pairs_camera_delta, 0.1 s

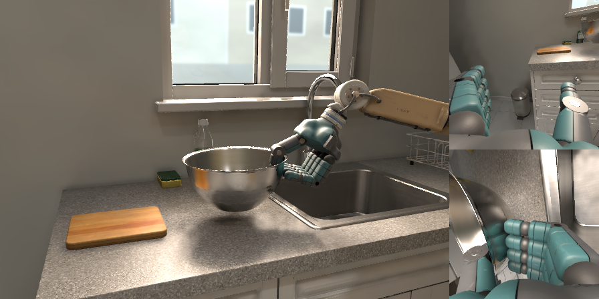R 159 81 916, -58 81 12, 81 55 20, 0, tips 0 -38 181, 43 -22 152, 14 -22 152, -14 -22 152, -43 -22 151. L -203 279 365, -51 -11 85, 86 0 52, 156, tips 0 97 180, 43 -93 183, 14 -93 183, -14 -93 183, -43 -93 183. Camera 364, 0 -98 -21

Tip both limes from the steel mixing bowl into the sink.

R: position x=-1 y=-1 z=-1 rotation rx=-0.1 ry=-0.3 rz=+1.0 grip=+1 thumb thumb_x=+0 thumb_y=+21 thumb_z=-5 index index_x=+0 index_y=-5 index_z=-5 middle middle_x=+0 middle_y=-5 middle_z=-5 ring ring_x=+0 ring_y=-5 ring_z=-5 little little_x=+0 little_y=-5 little_z=-5 | L: position x=+0 y=+0 z=+0 rotation rx=+0.1 ry=+0.0 rz=+0.0
